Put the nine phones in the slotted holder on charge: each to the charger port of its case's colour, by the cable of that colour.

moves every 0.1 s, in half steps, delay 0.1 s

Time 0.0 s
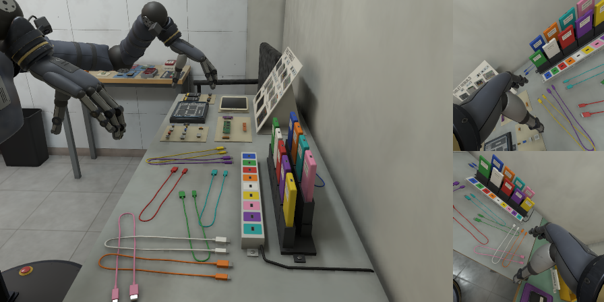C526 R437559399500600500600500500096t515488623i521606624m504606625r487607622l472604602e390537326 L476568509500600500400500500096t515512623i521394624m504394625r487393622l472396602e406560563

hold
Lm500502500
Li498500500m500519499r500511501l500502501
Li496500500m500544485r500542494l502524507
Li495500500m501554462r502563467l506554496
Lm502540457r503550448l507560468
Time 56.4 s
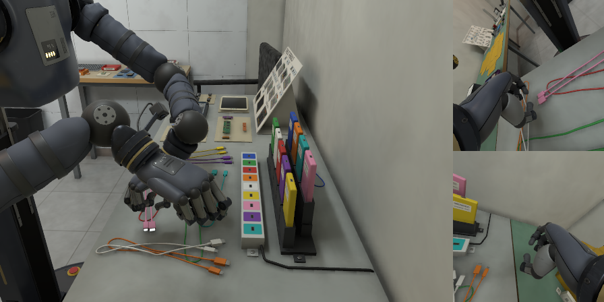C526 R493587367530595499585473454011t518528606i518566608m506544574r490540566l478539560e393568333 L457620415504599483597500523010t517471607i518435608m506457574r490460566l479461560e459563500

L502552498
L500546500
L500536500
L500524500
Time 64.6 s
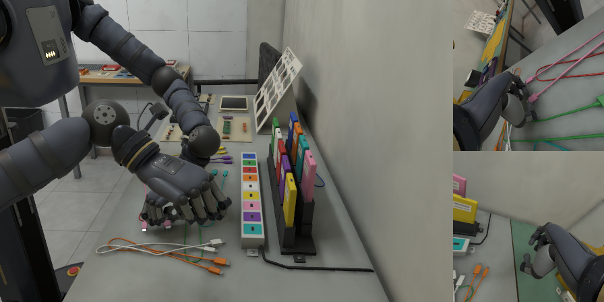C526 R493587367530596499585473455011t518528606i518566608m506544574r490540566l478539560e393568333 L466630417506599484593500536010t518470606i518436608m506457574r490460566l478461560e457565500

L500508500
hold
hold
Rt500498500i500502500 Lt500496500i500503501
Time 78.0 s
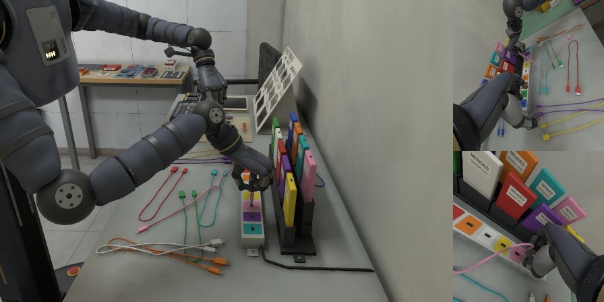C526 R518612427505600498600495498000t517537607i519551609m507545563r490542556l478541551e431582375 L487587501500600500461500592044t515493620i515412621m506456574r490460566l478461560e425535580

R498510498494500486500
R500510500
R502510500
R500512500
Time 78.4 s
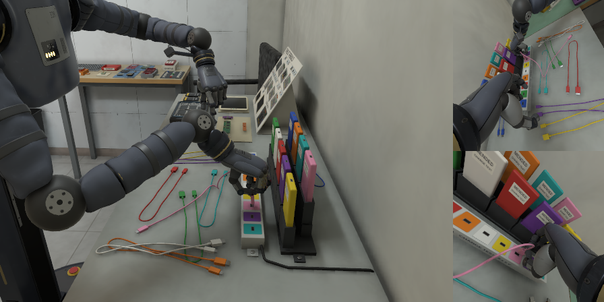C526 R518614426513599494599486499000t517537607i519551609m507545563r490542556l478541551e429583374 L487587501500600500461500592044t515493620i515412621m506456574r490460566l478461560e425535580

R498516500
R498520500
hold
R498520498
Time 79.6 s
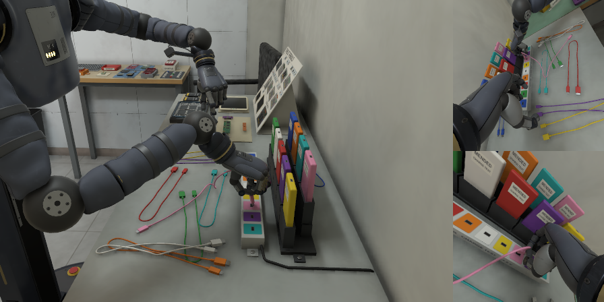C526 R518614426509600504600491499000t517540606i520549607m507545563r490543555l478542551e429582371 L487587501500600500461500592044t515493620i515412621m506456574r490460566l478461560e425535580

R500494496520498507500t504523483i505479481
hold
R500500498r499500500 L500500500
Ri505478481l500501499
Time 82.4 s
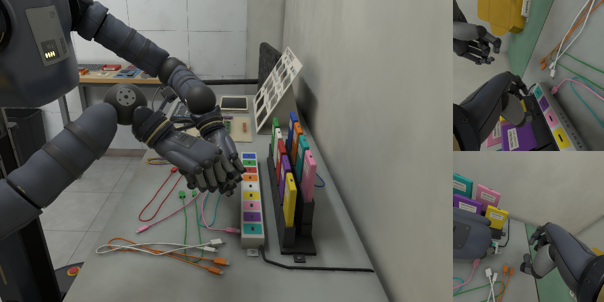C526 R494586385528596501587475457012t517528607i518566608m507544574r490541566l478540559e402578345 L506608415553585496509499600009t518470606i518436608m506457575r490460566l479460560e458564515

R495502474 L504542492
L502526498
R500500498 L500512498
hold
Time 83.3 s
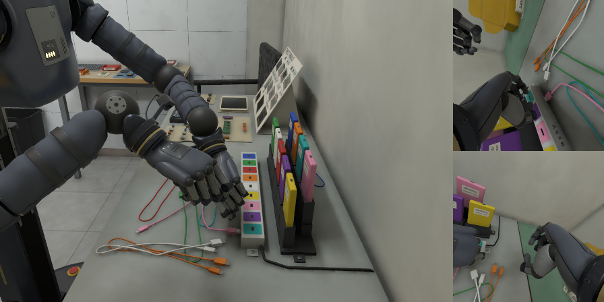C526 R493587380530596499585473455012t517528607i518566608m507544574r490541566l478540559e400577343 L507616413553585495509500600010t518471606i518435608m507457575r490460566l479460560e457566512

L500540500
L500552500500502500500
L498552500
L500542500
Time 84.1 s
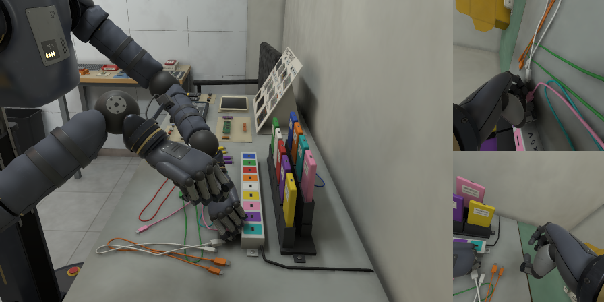C526 R493587380530596499585473455012t517528607i518566608m507544574r490541566l478540559e400577343 L507630413553585495509500600010t518471606i518436607m507457575r490460566l479460560e454570509

Li499500501
hold
Rt500499500i499501500 Lt500499501
Rt500498500i499502500 L500504502t500495500i500504500
hold
Ri500501500 Li500505500
Lt500502500i500501500
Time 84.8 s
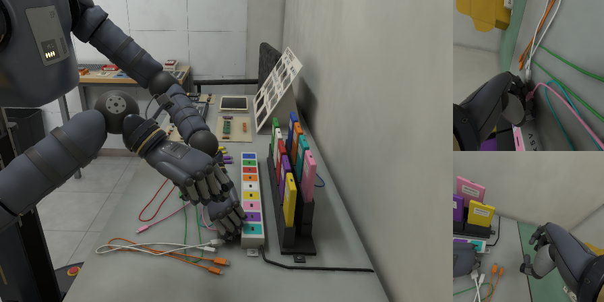C526 R493587380530596499585473455014t517526607i517568608m507544574r490541566l478540559e400577343 L507630412553585495510500600005t517467606i518439608m507457575r490460566l479460560e454570509

Lt501495497i501506497m500500498r500500498l500500499
Lt502488493i503512493m500500497r500500497l500500497
Lt502483491i503515491m500500497r500500497l501500497
Lm500500497r500500497
L498500502t502483491i502517491m500500497r500500497l501499498
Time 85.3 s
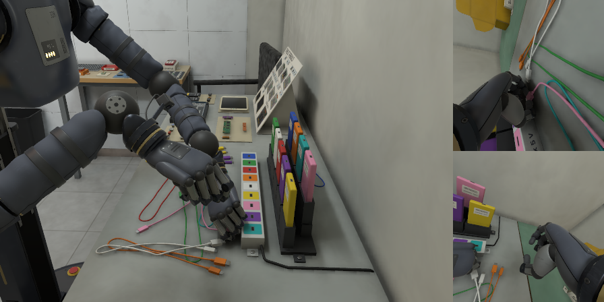C526 R493587380530596499585473455014t517526607i517568608m507544574r490541566l478540559e400577343 L507630413553585495509500600003t518466605i520439607m507456572r490460563l479460557e454570509

L498494502m500500497r500500497l501500498
R498498510498496500500 L500482502m500500497r500500497l500500498
R495496526494490498500 L502470502t501487493i503513493m500500497r500500497l500500498
R495492542490480494500e510496498 L500460502500498504500t500492495i502509495m500500497l500500498
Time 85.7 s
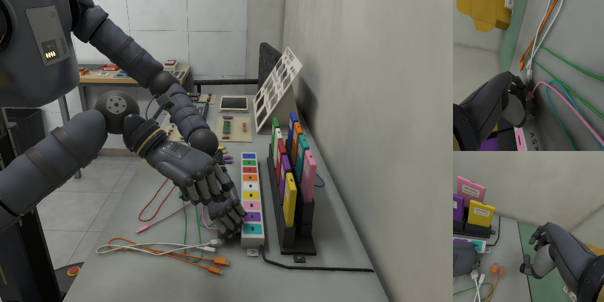C526 R493587381530595499586473457014t517526607i517568608m507544574r490541566l478540559e400578343 L507628413553585495509500600004t519466606i518440608m507456568r490460560l479460554e454569510

R504490554486470492500 L498450500500496510500t500493496i501508496m500500497r500499497l500499498
R510490560482462493500 L498440504497494522500m500500497l500499498
R510490562482458493500 L496434512493488536500m500499498
R508490560480456491500 L491438522488482546500t500491496r499498499l500499499
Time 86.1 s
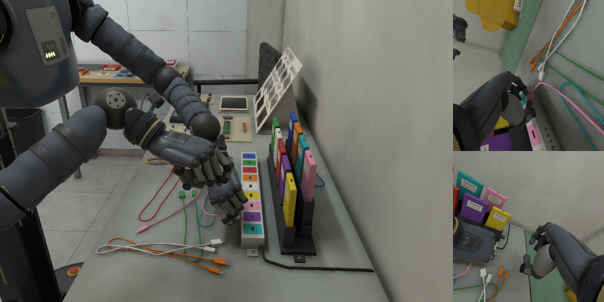C526 R494585392535594495592465481014t517526607i517568608m507544574r490541566l478540559e404576342 L506617414543590496505502600004t518467606i518440608m507456564r490459557l478459552e458564513

R504490558480454491500 L481446531480478551500t500492496m500499499
R500492556480454491500 L477458539472474551500t501491495i502509495e488504554
R496492554480454491500 L473470543466470547500t501489494i502511494
R494492552480454491500 L473480545461466541500t501487493i502513493
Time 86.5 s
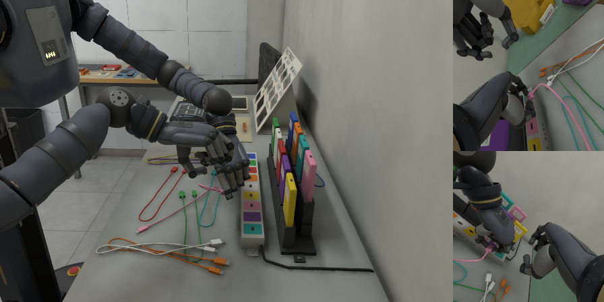C526 R495583404543590494589458518014t517526607i517568608m507544574r490541566l478540559e408573340 L501606420510598484485518597004t518467606i518440608m507455563r490458556l478458551e456565523

R492492552480454491500 L471488545459464537500t501485492i503514492
R486494554480454491500 L469492545457464533500t501483490i503516490
R482496555482454491500 L467494543457462529500i504516490
R476498557482454491500 L469494543459464525500t502482490i502518489
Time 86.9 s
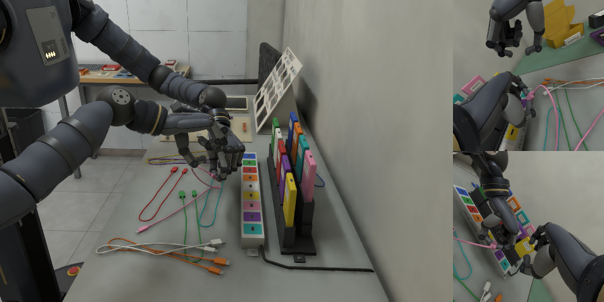C526 R493581416551586496574458552014t517526607i517568608m507544574r490541566l478540559e412569337 L494603429493589455454537581004t518466606i520440608m507455563r490457556l478458551e441574537

R470504559480456491500e526478493 L469494539463468519500
R464510555482460493500e522486497 L475496531472476513500
R459514545486468494500e510494500 L479496523480482509500
R467516535492476496500 L488498514488490506500t502484491i502516490
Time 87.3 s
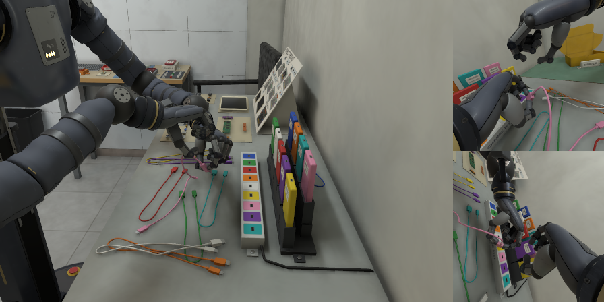C526 R487582428557582501552464577014t517526607i517568608m507544574r490541566l478540559e416566336 L489601435494574434433547558004t517466606i520440608m507455563r490457556l478458551e427579545

R481514527494484498500 Lt502488494i501512493r500499499
R493512516496490498500 L500500500t501492496i500509495
Li501509495
Lt501491496
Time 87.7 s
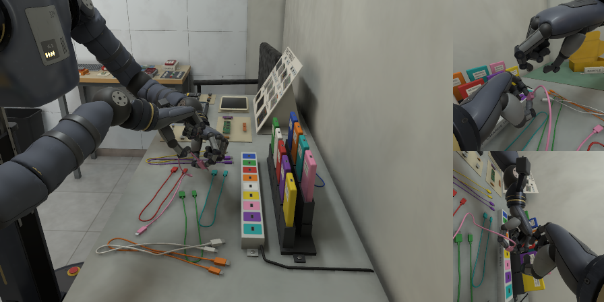C526 R483585433558581503542466584014t517526607i517568608m507544574r490541566l478540559e417566337 L488601437495572431431547554005t518467606i518440608m507455563r490457555l478458551e426579546

hold
hold
hold
hold
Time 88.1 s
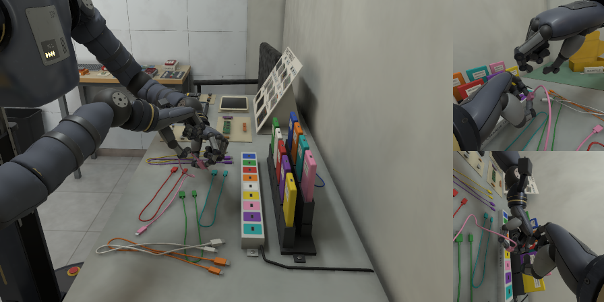C526 R483585433558581503542466584014t517526607i517568608m507544574r490541566l478540559e417566337 L488601436494572431431547554005t518467607i518440608m507455563r490457555l478458551e426579546

hold
R504514504502500502500t501505500i501495500
R510528510502500504500
R513540516502502504500i500495500
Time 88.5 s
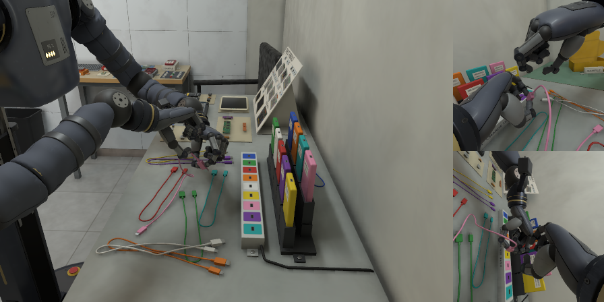C526 R484587434557582504543466584011t517529607i518565608m507544574r490541566l478540559e417567338 L488601436495572431431547555005t518467607i518440608m507455563r490457555l478458551e426579546

R509544518502502504500t500502500
R505538516502500502500i500499500
R500526510t500499499i501497499
R500514506t500504497i501493497m500500498r500500498l501500499
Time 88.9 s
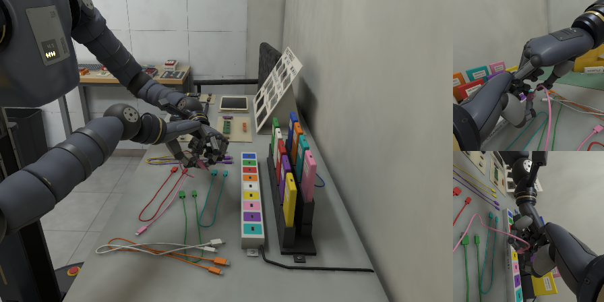C526 R486595437556583505544466583006t518532607i518562608m507544574r490541566l478540559e416571342 L488601436494572431431547554005t518467607i518440608m507455563r490457555l478458551e426579546

Rt500501499i500498499m499500500r500499500l501500500
Rt500500501i500503501r500500501
Ri499504502
Rt500503501i500497501m500500501
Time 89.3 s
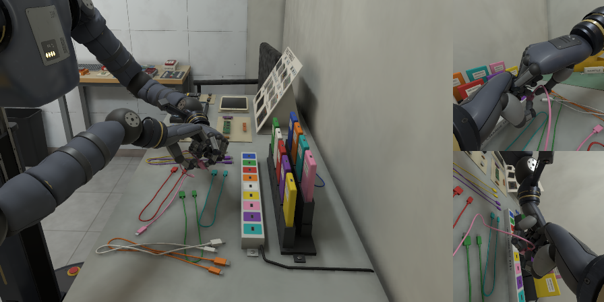C526 R486596437556583505544466583004t518533606i518560607m506544574r490540566l479540559e415572342 L488601436494572431431547555005t518467607i518440608m507455563r490457555l478458551e426579546

Rt500505500
Ri501495500
Rt500503500i501495500
R500500500t500497500i501495500
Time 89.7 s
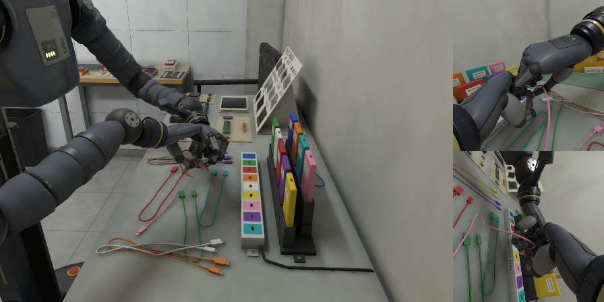C526 R486596437556583505544466583000t518537606i519556608m506544574r490540566l479540559e415572342 L488601436494572431431547554005t518467607i518440608m507455563r490457555l478458551e426579546

Ri500497500
Rt501508495i501492494m500500498r500500499
Rt502519489i503485488m500500497r500500497l500500497
Rt503525484i505480483m500500497
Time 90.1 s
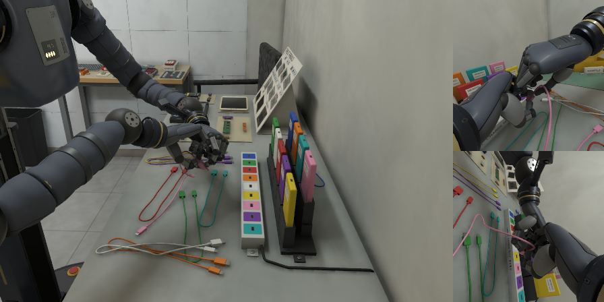C526 R486596437556583505544466583000t518536606i519553607m506544573r490540565l479540559e415572342 L488601436494572431431547555005t518467607i518440608m507455563r490457555l478458551e426579546

Rt503522486i505480485m500500497r500500497
R500502500t502518489i504483488m500500497r500500497l501501498
Rt502514492i503486491m500500497l501501498
Rt501512494i502488493m500500497r500500497l500501498
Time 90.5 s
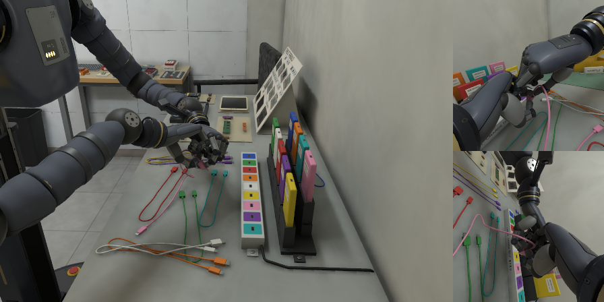C526 R486596437556583505544465583000t518537606i519553608m506544569r490540561l479540555e415572342 L488601436494572431431547555005t518467607i518440608m507455563r490457555l478458551e426579546

Rt502514492i503486491m500500497l500500498 Lt500489495i502510494
Rt502517490i503484489m500500497r500501497l500500498 Lt501487494i503512493
Rt502516491m500500497l500500498 Lt501489494i502511493
Rt502517490i503484488m500500497r500501498l500501498 Lt501487494i502512493
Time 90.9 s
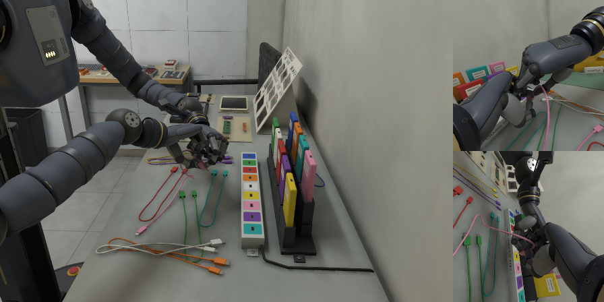C526 R486596437556583505544466583000t518537606i519553608m506544565r490541558l479541553e415572342 L488601436494572431431547554004t517467607i520440608m507455563r490457555l478458551e426579546

Rt502519488i504482486m500501498r499501498 Lt501486493i501513492
Rt502517490i503484488m500501498l500501499 Lt502485492i503514491
Rt502513492i503486491l500501499 Lt502486493i503513492
Ri503487491r500501499 Lt502484491i503514491
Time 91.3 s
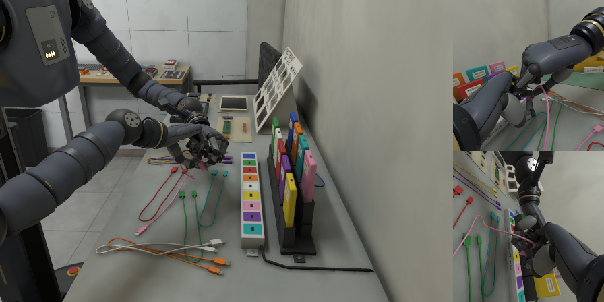C526 R486596437556583505544466583000t518538606i519553609m506545562r490542556l478542551e415572342 L488601436494572431431547555004t517467607i518440608m507455563r490457555l478458551e426579546

Rt502516490i503484489 Lt501490495i501510495
Rt502519488i504482486 L498498500t500498499i497503498
Rt502520487i504481485r500501500 Lt500502500i497499499
Rt502516491i503484489r500501499 L500496504t500503500i499498500
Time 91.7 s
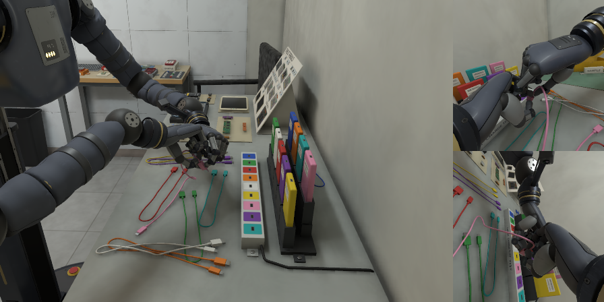C526 R486596437556583505544466583000t518538606i519553608m506545562r490543556l478542550e415572342 L487601436494572431431547555005t517467607i518440608m507455563r490457555l478458551e426579546

R500500500t501512493i502488492 L502494510t500504500i499496500
L507486524t500505500i499494500m500500501r500501501l500500501
R506498498t502512493 L511476536t499512501i498487500m500501505r500502504l500502504
R526498491r500500501 L514470546t498516506i498481507m500501506r500503505l500501503
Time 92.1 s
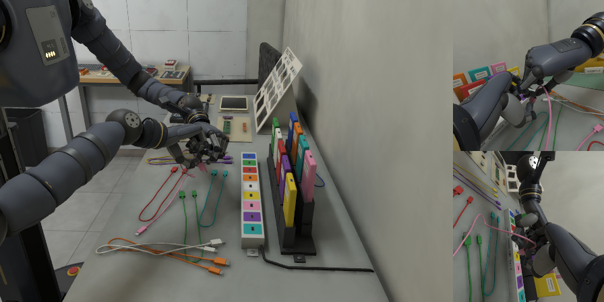C526 R486596437556583505544466583000t517538606i520553609m506545562r490543555l478542550e416572342 L488599440495572431431547554013t517473607i517435608m507455563r490458556l478458551e426576550

R548500486502506504500 L514466550504502500500t498518512i498484512m500500506r500501506l501502505
R562500484506522512500 L516460558512504498500m500500506l501500503
R566500484511538520500 L514456570522510493500t499506506i500494505m500500505r500500502l500500503
R562498484513548526500i502487492 L507460588534516491500t499502502r500500502l500500502
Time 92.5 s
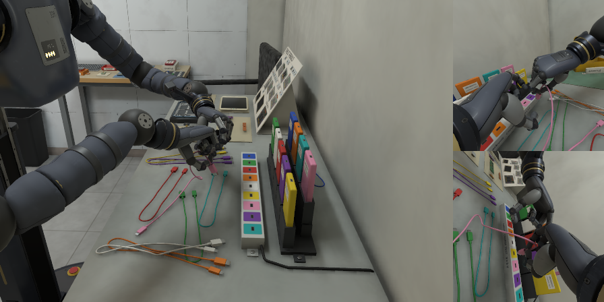C526 R496597434551586502554466577000t517538606i520553609m506545562r490543556l478542550e421573346 L492591451494576435432545559042t515492619i515416620m507456572r490459563l478460557e428568559

R558498486515552528500t502515491i502485489m500500501 L499470598542520491500t500501501r500500502
R554500486515554530500t502518489i503483487e536520561 L491482600548520488500t501501500m500500501r500500502
R552504484515556530500t503520487i504481485e540516563 L485492599550522488500r500500502l501500501
R552510484513556530500t503518489i504482487 L483498599550522488500
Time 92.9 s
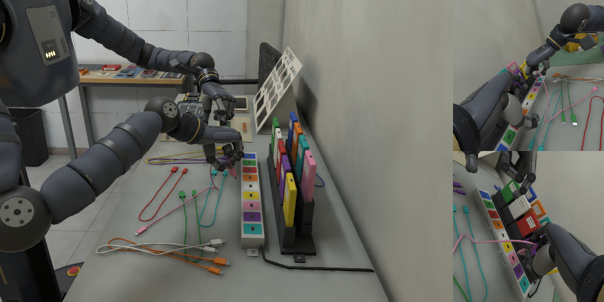C526 R507597431531595496585474546000t517538606i519553609m506545563r490543556l478542550e428577358 L491586473494593463445528579044t515494620i515413621m507456574r490459565l478460558e429553570

R548520486513554528500t502516490i503484489m500500499r500500499 L483500597546520488500
R540528489513548524500t503518489i504483487 L483500591538516491500l500501501
R528536491511540520500t503520487i504481485 L485500577528512493500
R516538495507528516500t503518489i504482487 L490500556518508497500
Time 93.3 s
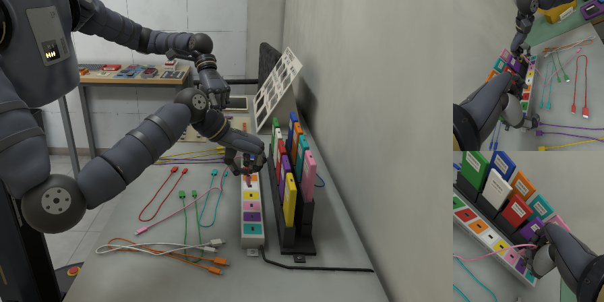C526 R516602428510599498599490510000t517538607i519553609m506545562r490543555l478542550e433580371 L488587494499600493458506590045t515494620i515413621m507456574r490459566l479461560e424543578

R508536498504518510500t502514492i503486490 L493500536512506500500
R502530498t502513493i503487492 L497500518
R500520500
R500512500500500500500 L500500498
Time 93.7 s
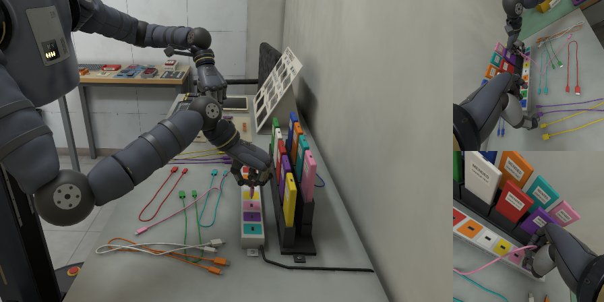C526 R517609428504600500600496498000t517537607i519553609m506545562r490543555l478542550e433581374 L486587501500600500461500592045t515494620i515413621m507456574r490459566l478461560e423541579

R500506500
hold
hold
R498508500494504496500
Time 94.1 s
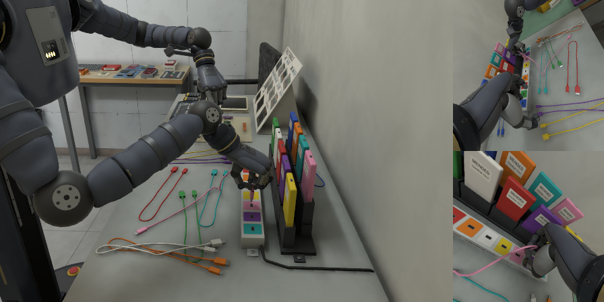C526 R517611428504600501600496498000t517537607i519552609m506545562r490543555l478542550e433581374 L487587501500600500461500592045t515494620i515413621m507456574r490459566l478461560e423541579

R496514502488506492500
R498514502
R500510500
R500510500
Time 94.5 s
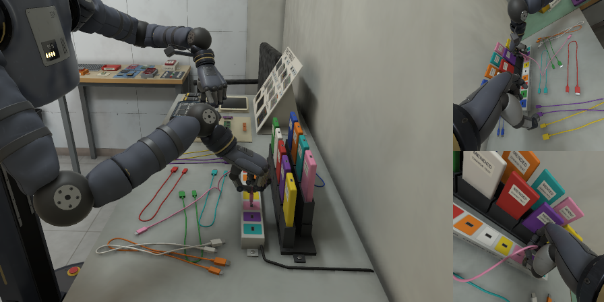C526 R517613428507600495600493496000t517537607i519552609m506545562r490543555l478542550e432582376 L486587501500600500461500592045t515494620i515413621m507456574r490459566l478461560e423541579

R500510500
R498512500
R496514500500500500500t502516491i503485489m500500501
Rt503518489i504483487
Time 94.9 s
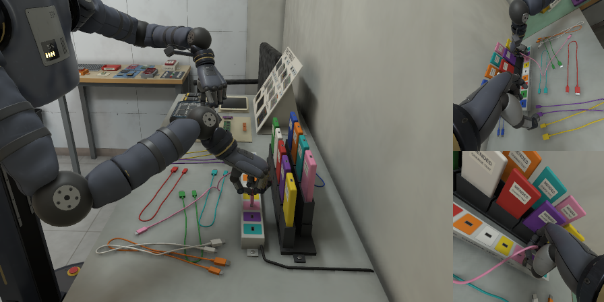C526 R517614428508600495600492496000t517537607i519553609m506545562r490543555l478542550e431582376 L486587501500600500461500592045t515494620i515413621m507456574r490459566l478461560e423541579

R498510500t503520487i504481485
Rt504522485i505479483
R498510500t504524483i505477481
Rt505525482i506477480
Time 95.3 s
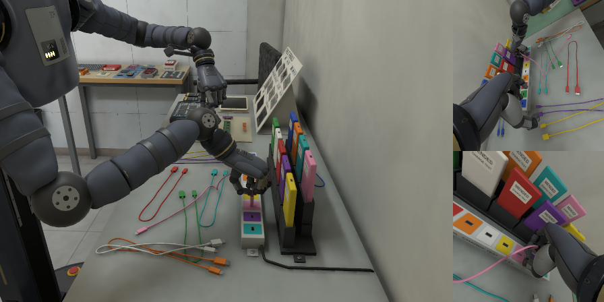C526 R517615428508600495600492496000t517537606i519553609m506545563r490543555l478542550e431583376 L486587501500600500461500592045t515494620i515413621m507456574r490459566l478461560e423541579

hold
Rt504525482
hold
hold
hold
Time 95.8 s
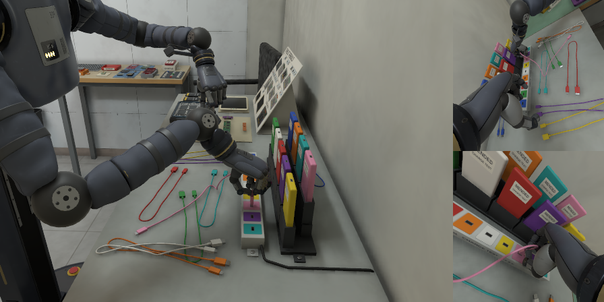C526 R517615428508600495600492496000t517538606i519553609m506545563r490543555l478542550e431583376 L486587501500600500461500592045t515494620i515413621m507456574r490459566l478461560e423541579

hold
hold
hold
hold
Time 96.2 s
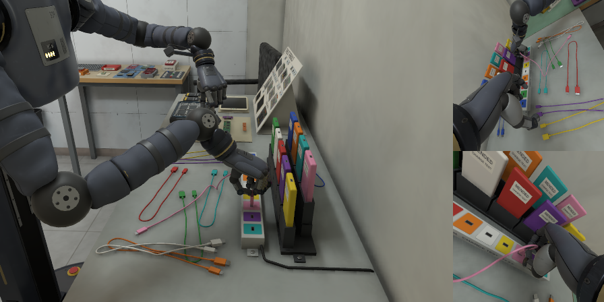C526 R517615428508600495600492496000t516538606i519553609m506545563r490543555l478542550e431583376 L486587501500600500461500592045t515494620i515413621m507456574r490459566l478461560e423541579

hold
hold
hold
hold
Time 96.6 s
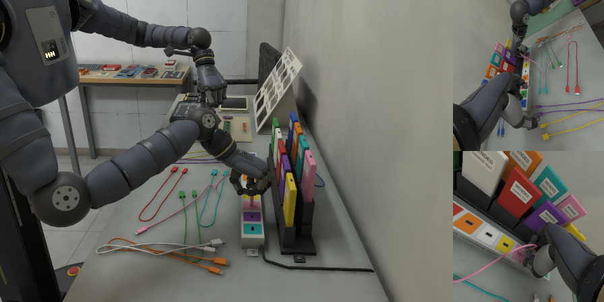C526 R517615428508600495600492496000t516538606i519553609m506545563r490543555l478542550e431583376 L486587501500600500461500592045t515494620i515413621m507456574r490459566l478461560e423541579

hold
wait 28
R498514500
R498518498
R496522498
